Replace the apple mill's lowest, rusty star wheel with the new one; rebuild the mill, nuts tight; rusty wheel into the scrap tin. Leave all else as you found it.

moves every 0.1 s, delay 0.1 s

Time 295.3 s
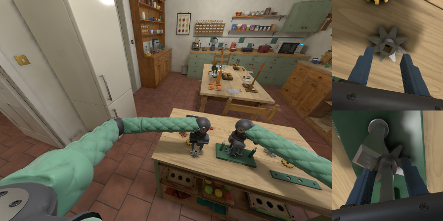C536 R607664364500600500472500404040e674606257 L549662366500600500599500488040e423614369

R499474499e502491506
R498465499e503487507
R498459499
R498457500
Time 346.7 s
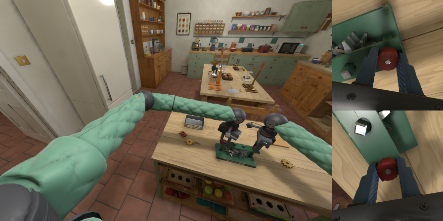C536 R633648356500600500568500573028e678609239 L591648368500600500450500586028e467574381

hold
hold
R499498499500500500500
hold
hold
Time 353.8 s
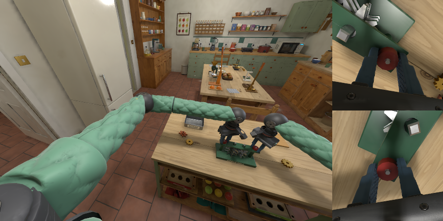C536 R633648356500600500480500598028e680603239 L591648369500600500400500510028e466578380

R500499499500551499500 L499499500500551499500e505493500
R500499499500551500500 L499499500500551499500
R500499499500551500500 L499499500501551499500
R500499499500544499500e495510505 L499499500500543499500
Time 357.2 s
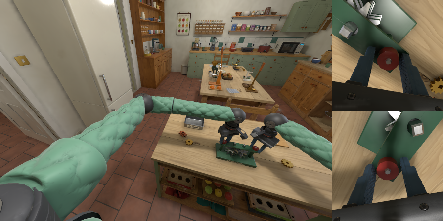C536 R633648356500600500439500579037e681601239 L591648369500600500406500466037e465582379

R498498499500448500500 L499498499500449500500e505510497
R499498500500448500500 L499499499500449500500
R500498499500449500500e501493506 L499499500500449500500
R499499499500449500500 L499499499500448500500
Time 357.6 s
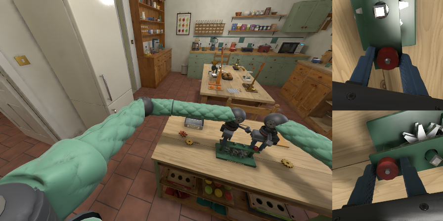C536 R633648356500600500401500515037e682597239 L591648369500600500456500410037e465586378

R499498500500449500500 L499498499500449500500
R498498499500449500500 L498499499500449500500e506515495
R499498499500450499500 L499498500500449500500
R499498499500449499500 L499498499500449500500
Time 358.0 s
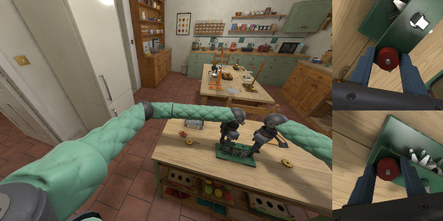C536 R633648356500600500418500442037e683594239 L591648369500600500531500405037e465592377

R499498500500450500500e501494506 L499499499500450500500e505515494
R498498500500449500500 L499499499500449500500
R499497500500449500500 L498499499500449499500
R499499498500449500500 L498499499500449499500e504516494
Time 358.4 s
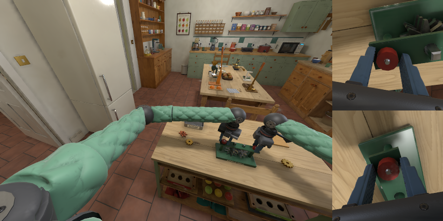C536 R633648356500600500490500401037e683591240 L591648369500600500592500461037e465599375

R499498499500458500500 L498498500500459500500
R499498499500478500500 L499498499500479500500
L499498499500494500500
hold
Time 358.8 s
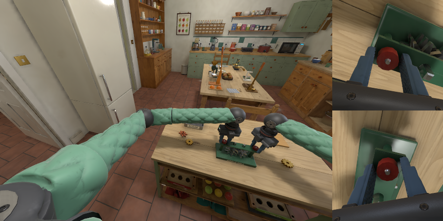C536 R633648356500600500519500402037e684590240 L591648368500600500599500488037e465602374

hold
R498498499500500500463 L499499500500500500463
hold
hold
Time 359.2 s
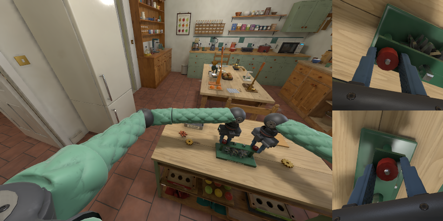C536 R633648356500600500519500402029e684590240 L591648369500600500599500488028e465602374

hold
R499498499500510500500 L499498499500510500500
R499498499500530500500 L499498499500530500500
R499498499500545500500 L499498499500545500500e504486504
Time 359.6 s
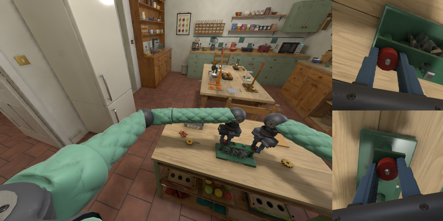C536 R633648356500600500499500400028e684591240 L591648369500600500595500469028e465600374

R499498499500551500500 L499498499500551500500
R499498499500551500500e497507504 L499498499500550499500
R499498499500551500500 L499498499500551499500
R499498500500551500500 L498498499500552500500e504487503
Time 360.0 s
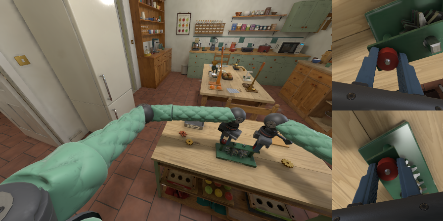C536 R633648356500600500431500428028e683593239 L591648369500600500548500412028e465594376

R499498500500552499500 L498498499500552500500
R499498499500552499500 L498498499500551500500
R499498499500550500500e496508504 L498498499500550500500e505489502
R499498499500550500500 L498498499500550500500
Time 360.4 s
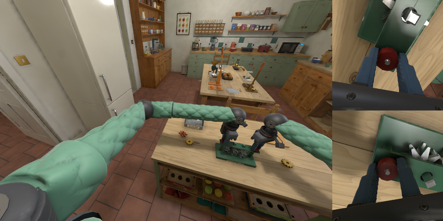C536 R633648356500600500400500496028e682596239 L591648368500600500474500403028e465588378

R499498499500551500500 L499498500500551500500
R499498499500552500500 L499498500500552500500e506491501
R499498500500550500500 L499498500500550499500
R499498500500551500500 L499498500500551500500
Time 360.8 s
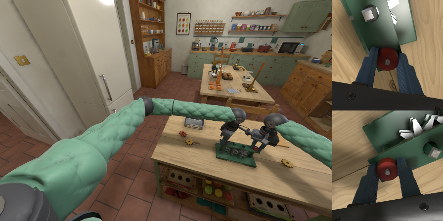C536 R633648356500600500425500566028e681600239 L591648368500600500414500448028e465583379

R499498500500550500500e496509505 L499498500500550500500e506490500
R500498499500551500500 L499498500500551500500
R500498499500551500500 L499498500500551500500
R499498499500552500500 L499498500500552500500
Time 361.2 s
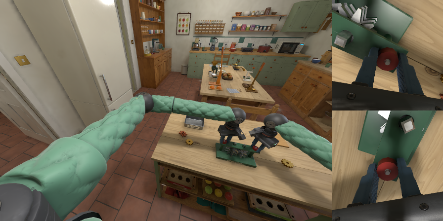C536 R633648356500600500491500600028e680603239 L591648368500600500402500521028e466579380

R499498499500552500500 L499498500500552500500e505493500
R499498499500551500500 L499498500500551500500
R499498499500550500500e494511505 L499498500500550500500
R499498499500541500500 L499498500500541500500
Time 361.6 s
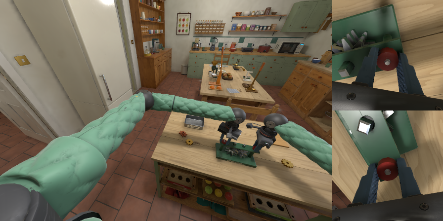C536 R633648356500600500568500573028e678608238 L591648368500600500450500587028e466575380

R499498499500523500500 L499498500500523500500
hold
hold
R499498499500500500500
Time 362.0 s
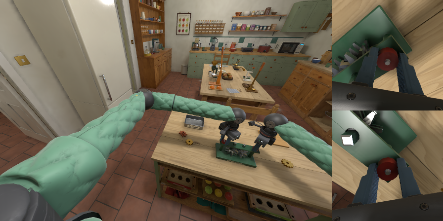C536 R633648356500600500577500564028e678609238 L591648368500600500461500592028e466575380

hold
hold
hold
R499498499500499500510 L500498500500499500510
R499498499500499500509 L500498500500499500509
